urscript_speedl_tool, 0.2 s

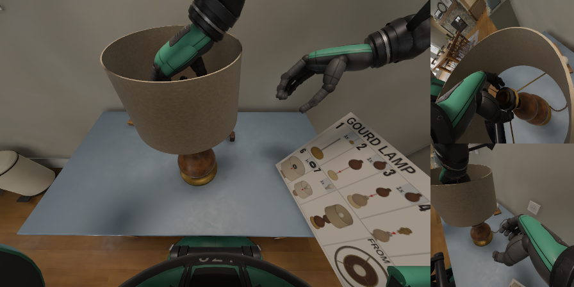R 177 203 276, -47 81 -34, -57 1 82, 47, tips 15 16 124, 21 78 125, 4 78 125, -13 78 122, -27 80 110. L -70 196 278, 0 100 1, 99 -1 15, 64, tips 15 -7 125, 24 -87 125, 6 -86 125, -10 -40 66, -22 -39 60. Base. Head 0 45. Camera 549, 0 80 60, 100 0 0

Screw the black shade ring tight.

speedl(in_tool([0.000, 0.000, 0.000, 0.00, 0.00, 0.00]), a=5) # right
rq_move(129) # right
set_thumb([0.000, 0.000, 0.000]) # right
set_index([0.000, 0.000, 0.000]) # right
set_middle([0.000, 0.000, 0.000]) # right
set_ring([0.000, 0.000, 0.000]) # right
set_little([0.000, 0.000, 0.000]) # right
speedl(in_tool([-0.006, 0.003, -0.002, -0.01, 0.02, -1.30]), a=5) # left
rq_move(84) # left
set_thumb([0.000, 0.000, 0.000]) # left
set_index([0.000, 0.000, 0.000]) # left
set_middle([0.000, 0.000, 0.000]) # left
set_ring([0.000, 0.000, 0.000]) # left
set_little([0.000, 0.000, 0.000]) # left
set_base([0.000, 0.000, 0.00])
set_head([0.00, 0.00])
